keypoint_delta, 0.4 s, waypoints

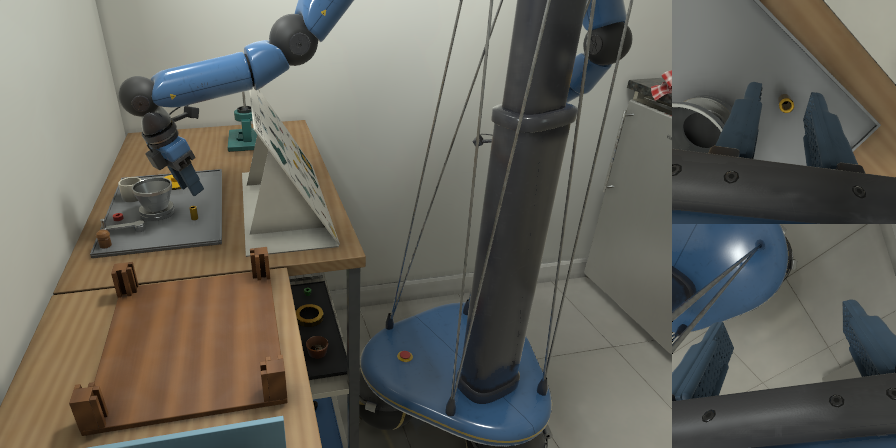R 482 680 1428, -5 99 9, 19 -8 98, 94. L -327 482 1040, 24 95 22, 69 0 -72, 38. Base. Camera 1420, -1 49 87, 100 2 0

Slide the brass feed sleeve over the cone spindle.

R500500500501499500500500500 L500518491499501497500501498 B500500500
